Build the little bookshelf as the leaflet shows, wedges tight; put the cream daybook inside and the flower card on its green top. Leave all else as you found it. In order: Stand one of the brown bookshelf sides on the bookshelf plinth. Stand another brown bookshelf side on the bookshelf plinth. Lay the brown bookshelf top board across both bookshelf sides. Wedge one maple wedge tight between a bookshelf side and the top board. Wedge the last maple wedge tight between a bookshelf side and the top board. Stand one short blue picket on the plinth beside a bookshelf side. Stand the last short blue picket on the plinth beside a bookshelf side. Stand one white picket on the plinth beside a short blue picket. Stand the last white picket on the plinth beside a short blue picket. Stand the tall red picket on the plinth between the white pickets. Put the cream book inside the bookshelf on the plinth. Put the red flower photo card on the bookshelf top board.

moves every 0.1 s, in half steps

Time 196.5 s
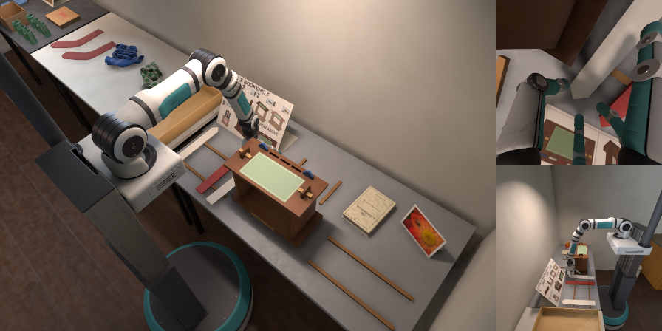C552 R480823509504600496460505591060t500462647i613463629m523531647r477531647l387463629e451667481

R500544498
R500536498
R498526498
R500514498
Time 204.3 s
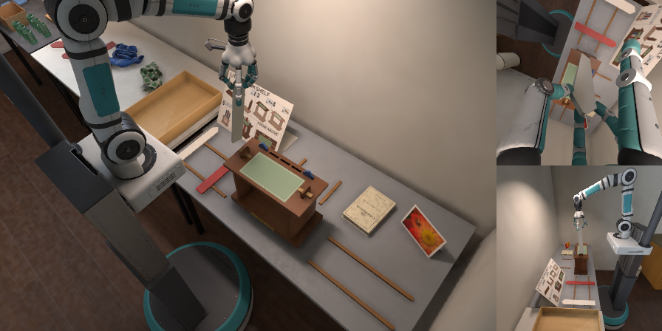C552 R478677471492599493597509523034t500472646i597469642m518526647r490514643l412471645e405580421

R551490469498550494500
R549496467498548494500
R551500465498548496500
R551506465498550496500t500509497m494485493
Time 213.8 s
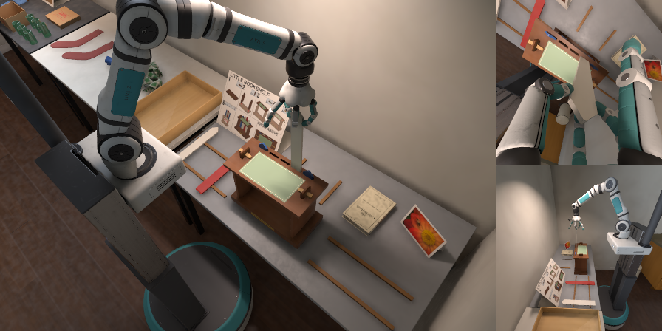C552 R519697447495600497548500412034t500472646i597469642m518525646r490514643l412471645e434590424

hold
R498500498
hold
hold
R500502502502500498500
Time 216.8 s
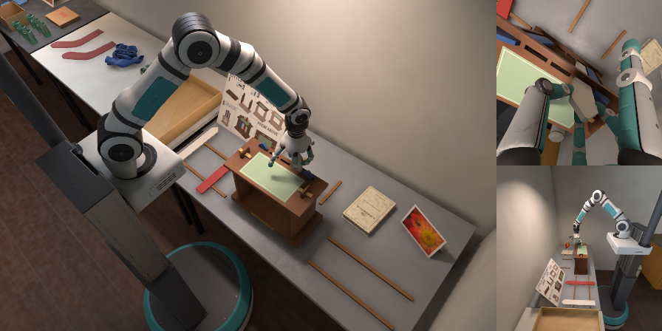C552 R521752449499600501548501412034t500472646i597469642m518526646r490514643l412471645e459610431

R496516498
R498506498
hold
R498498500
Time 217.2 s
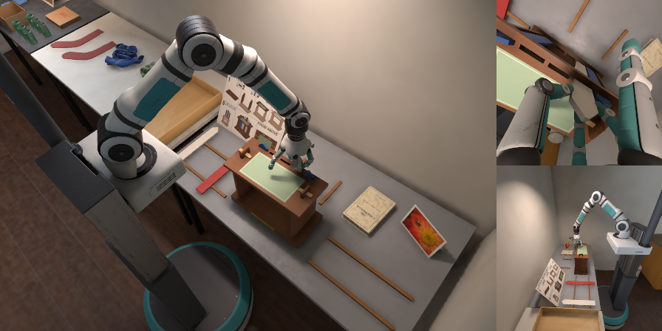C552 R521755449500600501548501412034t500472646i597469642m518526646r490514643l412471645e460612431

hold
hold
R498502498
R498508498
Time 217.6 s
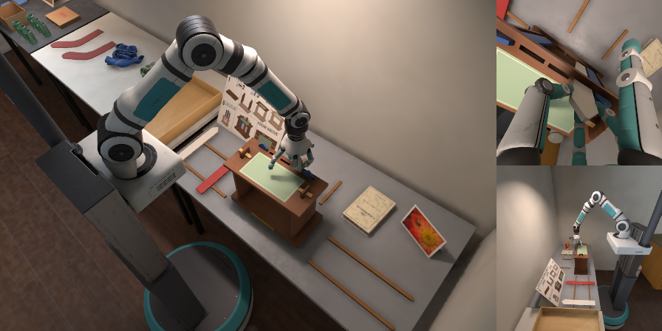C552 R521755449500600501548501412034t500472646i597469642m518526646r490514643l412471645e460612432

R498510500
R498508500
R498508498
R498508498
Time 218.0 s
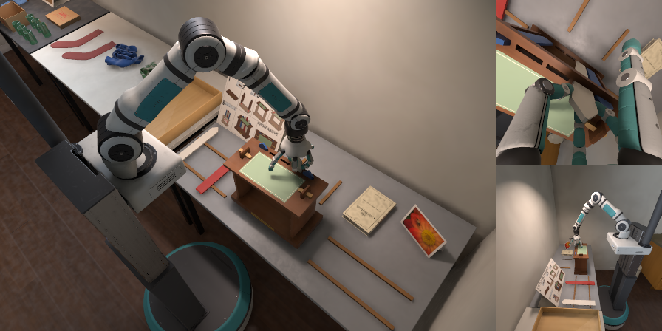C552 R521758449500600501548501412034t500472646i597469642m518526646r490514643l412471645e461614432

R498508500
R498508500
R498508500
R498508498
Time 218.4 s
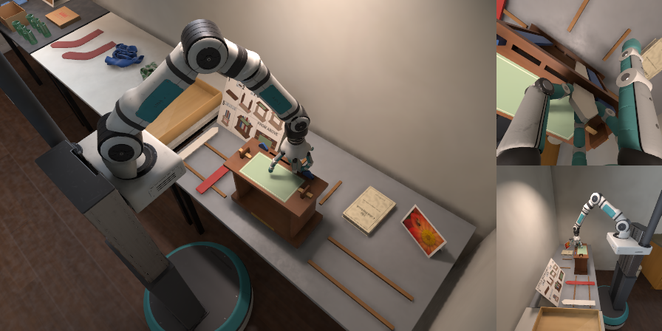C552 R520760449499600501548501412034t500472646i597469642m518526646r490514643l412471645e462615432

R498508498
R498508498
R498508500
R498508500
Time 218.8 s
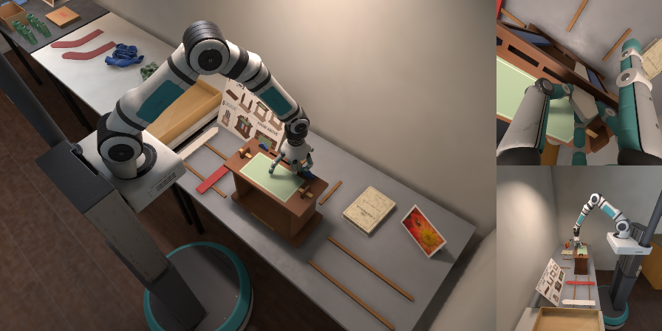C552 R521762449500600500548500412034t500472646i597469642m518525646r490514643l412471645e463616432

R498498498
hold
hold
R498498498
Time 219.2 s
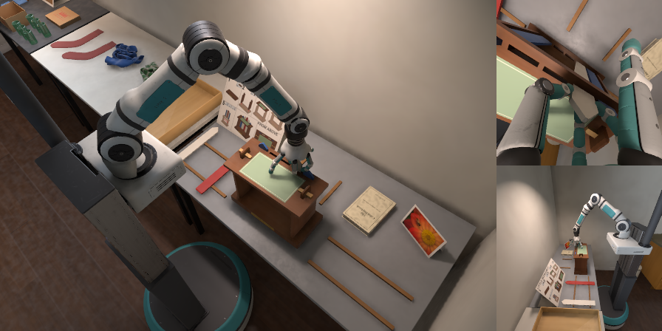C552 R520761449500600500548500412034t500472646i597469642m518525646r490514643l412471645e463616432

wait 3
R498504500
R498508500
R498512498
R500498500500500500500
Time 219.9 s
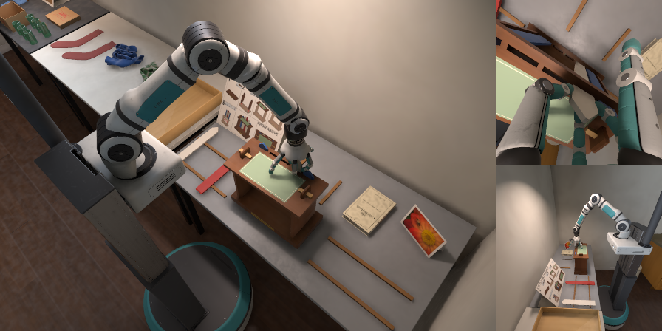C552 R521762449501600500548500412034t500472646i597469642m518525647r490514643l412471645e463616433

R498498500
hold
R498498498
hold
hold
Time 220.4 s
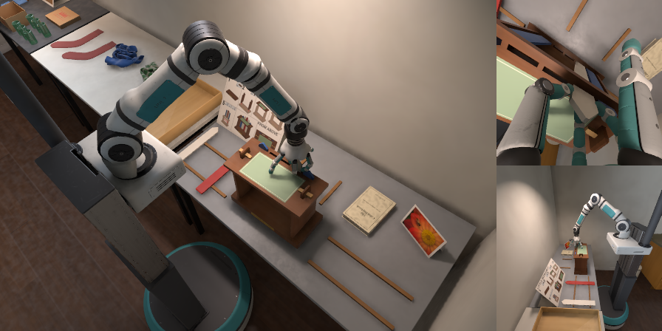C552 R521762449500600500548500412034t500472646i597469642m518526647r490514643l412471645e463616433

Rt500509496m494487494
R498500498t500504499i501500499m497494498
R498500498500502502500t500499500i501500500m500500501
Rm500501500r500501500
Ri501499499m500501499r499501500
Rt500499499m501501499r499502500
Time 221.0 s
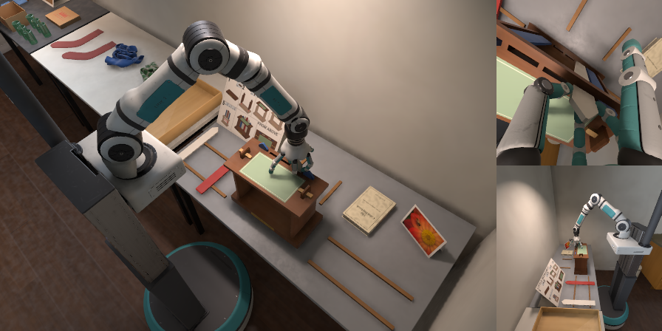C552 R521762449500600500547500412037t500471646i597469642m519527647r490514643l412471645e463616433

Rt500498500i501500500m501502500r498503501l498500499
Rt500495500i503499499m504505500r495506501l496499498
Rt500491501i509497494m507508500r490513503l488496493
Ri510497492m508510500r489514503l487496492
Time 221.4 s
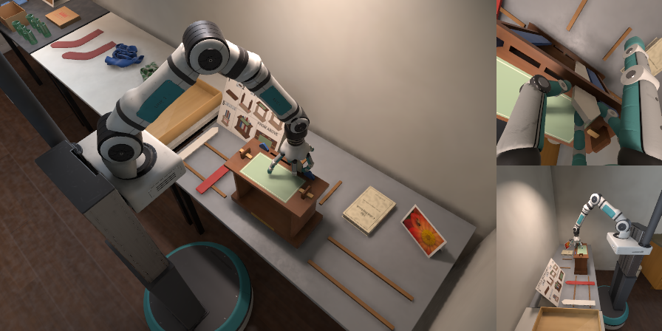C552 R520762449500600500547500412051t500464647i602467639m521530646r484523645l405469641e463616433

Rt500495500i512496491m508510500r492511502l484495489
Ri508497493m508509500r495507501l489497493
Rt500499500i505498495m508509501l493498495
R500496498i502499498l495499497
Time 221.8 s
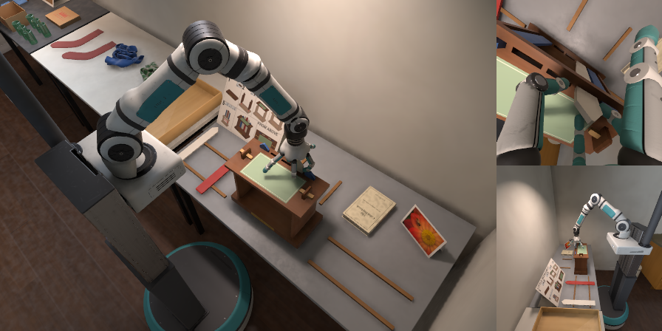C552 R520762449500600500547500412063t500461647i609464632m524533645r477531646l392465633e463616433

R500492498i504499496m507509502l496499496
R502482498502498500500i503499497
R500472498i503499497m505508502
R498460504500494496500i503499497l496499496
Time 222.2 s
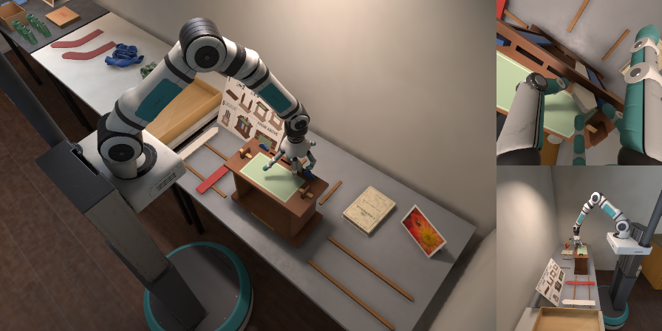C552 R521757449500600500548500412070t500460647i610464632m530540647r477532646l391465633e461614432

R494454514502488492500m499500501l496498496
R489450528504480486500m495494500
R487448540504472480500i503499497m494492500l496498496
R483452552505462474500m495493499l497499497
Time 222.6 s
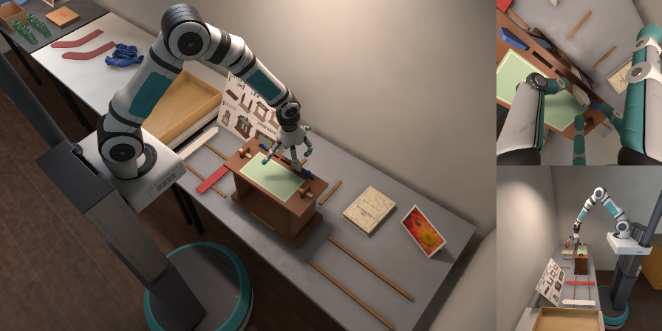C552 R519746456513599504563495423066t500460647i611464631m526536647r477532646l388463630e453605433

R479460562505454468500m496495499
R479470572505450464500l499500499
R476476576505446462500m499499500
R474484576503448464500
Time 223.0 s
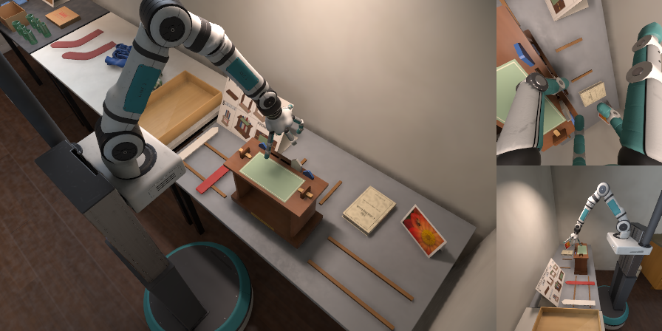C552 R515740473535592516584476452063t500460647i612464630m524532647r477532646l389464631e443598437

R475492572503452468500
R473498571501454470500
R464506577499452468500
R456514583497448464500
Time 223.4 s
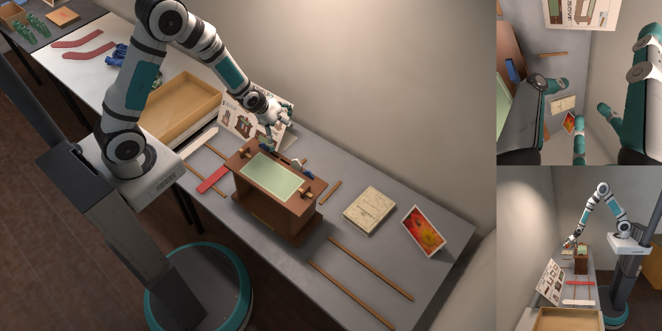C552 R509740490547582531588455485063t500460647i612464630m524533647r477532646l389464631e440598443

R448522585495444466500
R444526583493444468500
R436534577491446472500
R429540573489446474500
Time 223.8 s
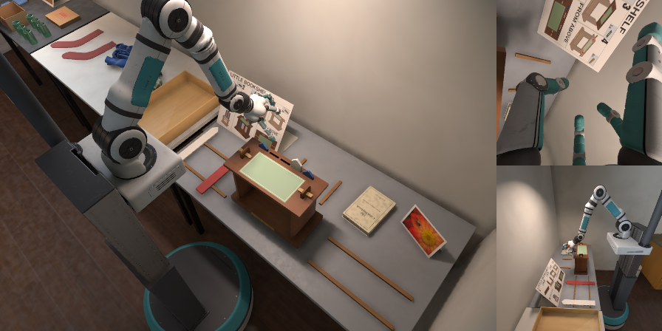C552 R496747509550574546573436523063t500460647i612464630m524533647r477532646l389464631e440604454

R423546566486446476500
R419550560484448480500
R415552554482450484500
R411554550480452486500
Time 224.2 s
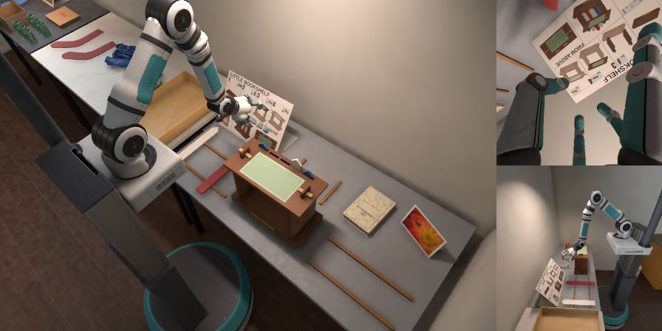C552 R478759523541573554547432556063t500460647i612464630m524533647r477532646l389464631e437613467

R409558544478452488500
R409560540478452490500
R409562536476454494500
R409564532474454495500
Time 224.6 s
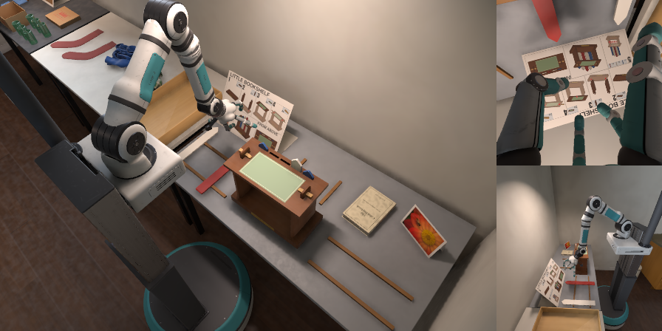C552 R457773532527581552518442580063t500460647i612464630m524533647r477532646l389464631e431621479

R409566530474454495500
R409566528474454495500
R409566526472454497500
R410568524470456499500
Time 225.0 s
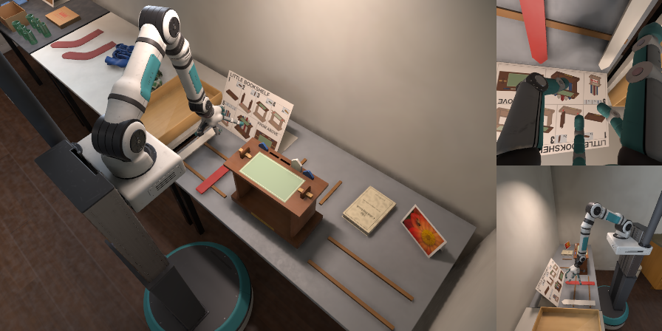C552 R437788539513590541486461591063t500460647i612464630m524533647r477532646l389464631e422631489

R410568524470456499500
R416562520472458499500
R442542513480470500500
R466524505490482500500
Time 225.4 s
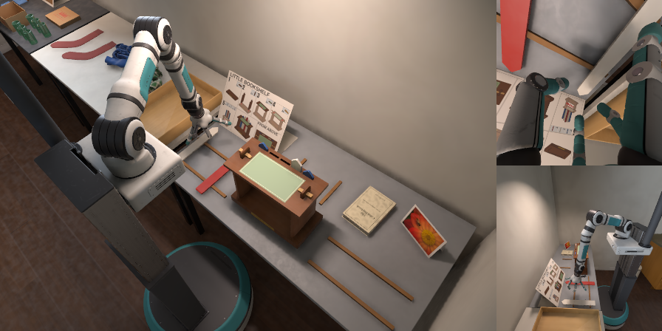C552 R421801543505596527461477589063t500460647i612464630m524533647r477532646l389464631e412642496

R476514502494488502500
R480512500494490502500
R488506502496494500500
hold
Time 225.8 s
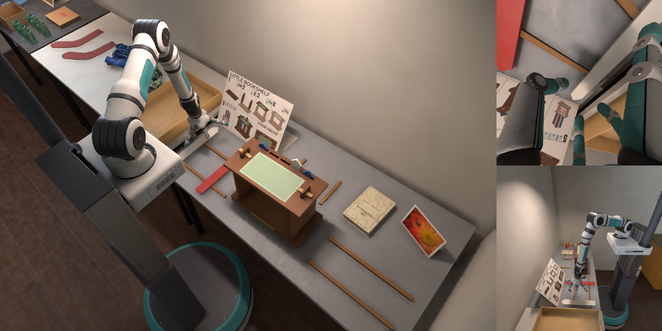C552 R418803544504597523456481588063t500460647i612464630m524533647r477532646l389464631e410645498

hold
R500498496
hold
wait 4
R502498496
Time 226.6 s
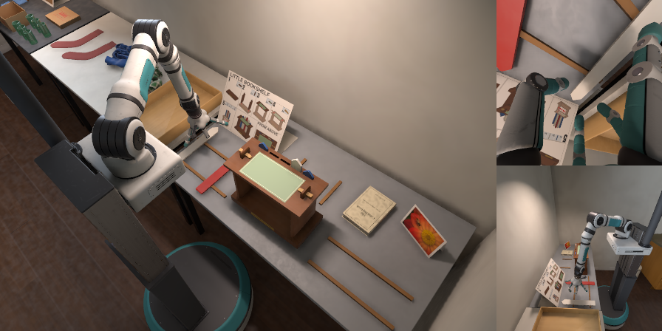C552 R418803544504597523456481588063t500460647i612464630m524533647r477532646l389464631e410645498

hold
hold
R494502498498498500500
R486508500496494498500
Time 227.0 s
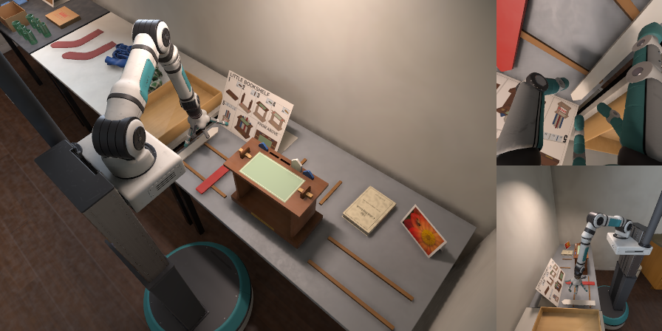C552 R418804543504597523456481588063t500460647i612464630m524533647r477532646l389464631e410646498

R474520503492486498500
R464530503486482498500
R454540507484478500500
R448546509482474500500
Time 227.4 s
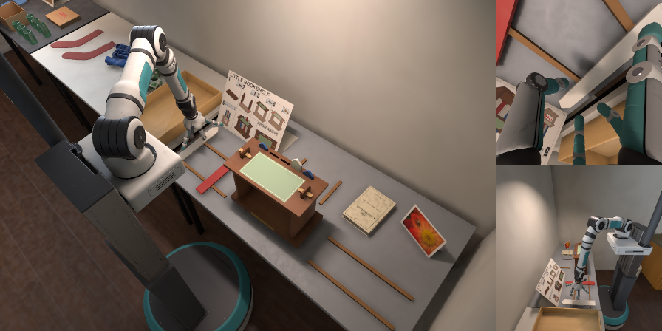C552 R410810545503599514444490582063t500460647i612464630m524533647r477532646l389464631e404653500

R448550507482474500500
R454548507484476502500
R466540503488482502500
R478530502492488502500
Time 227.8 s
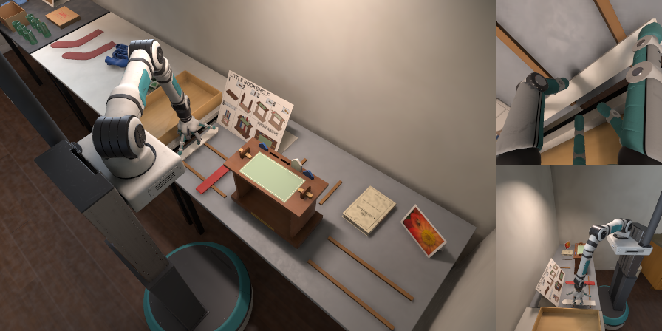C552 R400821547501600502431499572063t500460647i612464630m524533647r477532646l389464631e398666502

R490520500496494502500
R496510500
hold
R500498498502500500500
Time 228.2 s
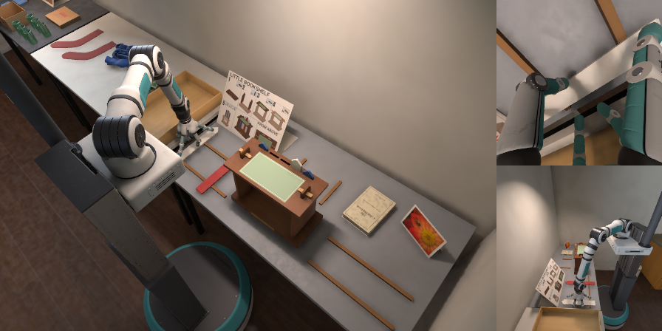C552 R399824547500600500429500570063t500460647i612464630m524533647r477532646l389464631e397670502

hold
hold
R502502498
R504508496
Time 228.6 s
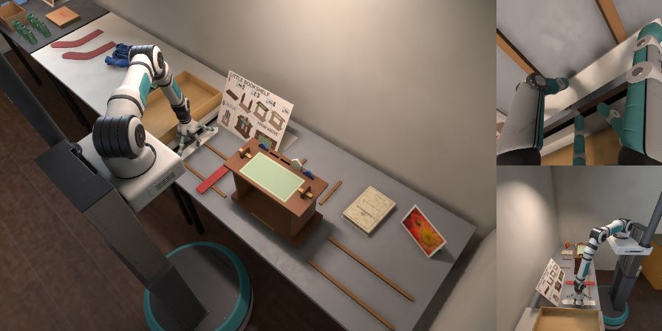C552 R399825547500600500429500570063t500460647i612464630m524533647r477532646l389464631e397670502

R504516494500498500500
R504522492
R504522494
R504518496
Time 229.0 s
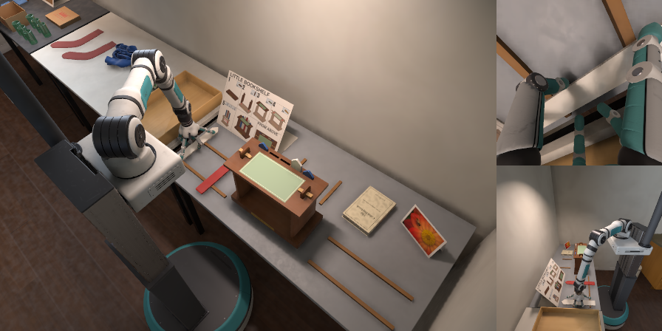C552 R400829546500600500428500569063t500460647i612464630m524533647r477532646l389464631e398675502

R502512496
R500506498
hold
hold
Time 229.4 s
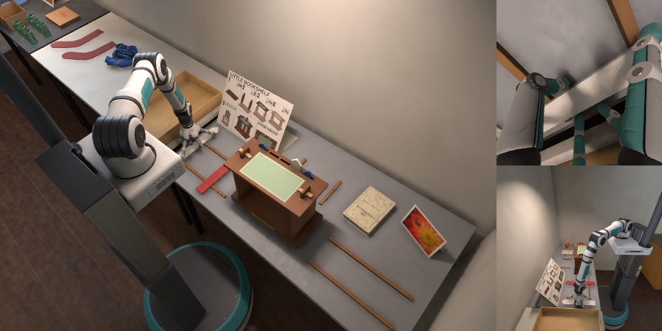C552 R400832546500600500428500569063t500460647i612464630m524533647r477532646l389464631e398677502

hold
Rt500504500i501500499m498497500r502498500
Rt500507500m496494500r504495500
Rt500505500m494492500r505492500
Rt500505500m497496500r502496500
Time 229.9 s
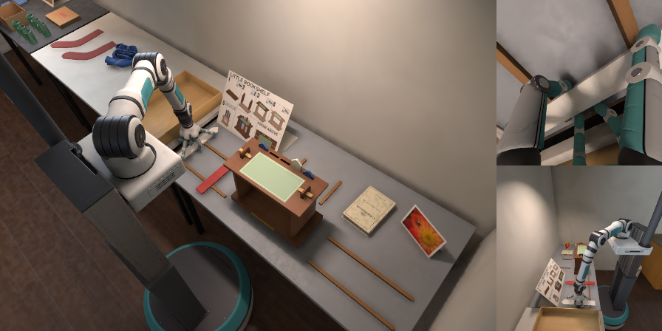C552 R400832546500600500428500569051t500466647i611464631m520527647r481527646l389464631e398677502

Rt500505500m497496500r502496500
Rt500503499m499499499r501499500
Rt500505497i500500499m497496498r503497498l501500500
Rt500506497i496501503m497495498r503495498l505501504
R500498496i494502505l507502506
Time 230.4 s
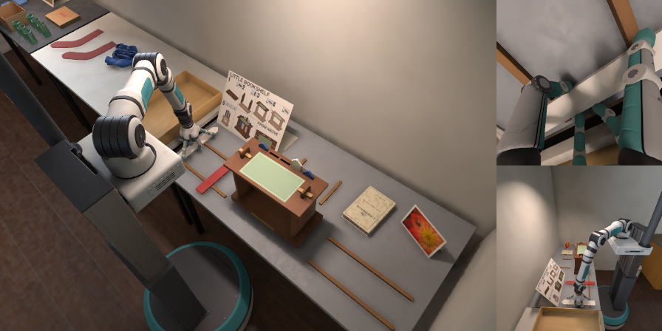C552 R400832546500600500428500569047t500468646i606466635m518526646r482526646l394465635e398677502

R498498492t500507498i494502504m497494498l506502505
R496498488i497501502l504502503
R492498482i498500501
R489498474
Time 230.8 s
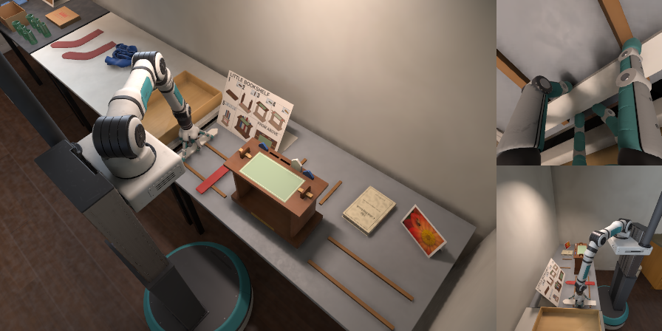C552 R399832543500600500428500569047t500468646i597468642m517526646r482526646l399467639e397676502

R487498468m499494498l503501502
R487498468
R489498472i503500498r502495498l504501503
R492498478
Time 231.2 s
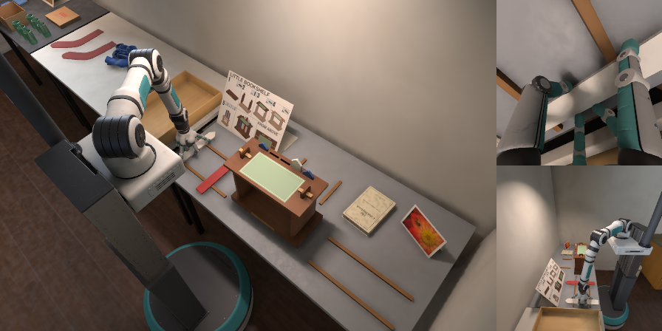C552 R396832537500600500428500569047t500468646i596468642m517526646r482526646l401468640e395673502

R496498486l502501501
R498498492l499500499
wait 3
Rt500503499i500501500m500497499r500497499l500501500
Rt500501500i501500500m499500500r500500501l499500500
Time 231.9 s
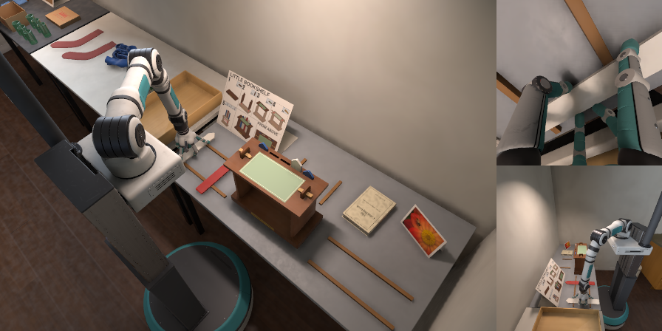C552 R395832536501600500428500569047t500468646i596468642m518526646r482526646l403468642e395673502

Rt500499500m500501500r500501500
Ri501500499m501500500
Rt500499500m501500500r499500500
Rt500498500i503499498m502501500r499501500l498500499
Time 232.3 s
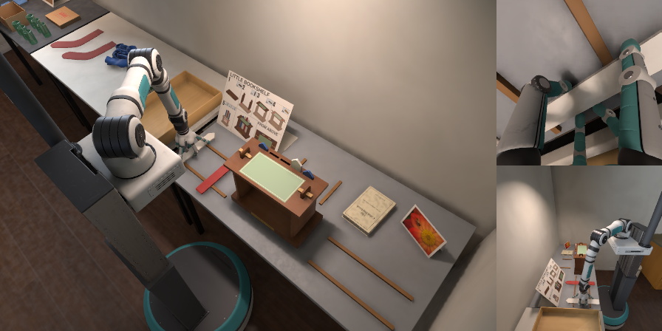C552 R395832536500600500428500569050t500466647i596468642m518527647r482527646l403467641e395673502

Rt500495500i505499497m504504500r496504500
Rt500496500i502500499
Rm502503500r498502500
hold
R500496498
